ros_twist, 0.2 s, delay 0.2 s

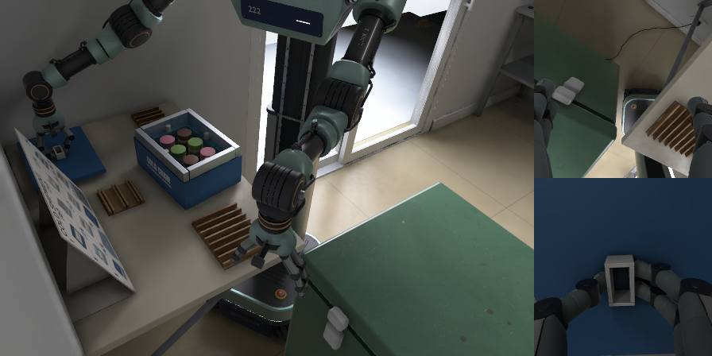R 416 -612 896, 0 0 -100, 86 -50 0, 19, tips 0 -20 145, 12 16 146, -12 16 146. L 656 237 1086, 0 0 -100, 0 -100 0, 126, tips 0 75 145, 12 -74 147, -12 -74 147. Base. Camera 1160 418 1806, -70 -28 -66, -43 90 7

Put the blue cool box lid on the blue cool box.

right_twist: {linear: {x: -0.004, y: -0.004, z: 0.203}, angular: {x: 0.00, y: 0.03, z: 0.00}}
right_gripper: {position: 0.004}
right_thumb: {thumb_x: 0.000, thumb_y: 0.000, thumb_z: 0.000}
right_index: {index_x: 0.000, index_y: 0.000, index_z: 0.000}
right_middle: {middle_x: 0.000, middle_y: 0.000, middle_z: 0.000}
left_twist: {linear: {x: 0.000, y: 0.000, z: 0.000}, angular: {x: 0.00, y: 0.00, z: 0.00}}
left_gripper: {position: 0.126}
left_thumb: {thumb_x: 0.000, thumb_y: 0.000, thumb_z: 0.000}
left_index: {index_x: 0.000, index_y: 0.000, index_z: 0.000}
left_middle: {middle_x: 0.000, middle_y: 0.000, middle_z: 0.000}
cmd_vel: {linear: {x: 0.000, y: 0.000}, angular: {z: 0.00}}
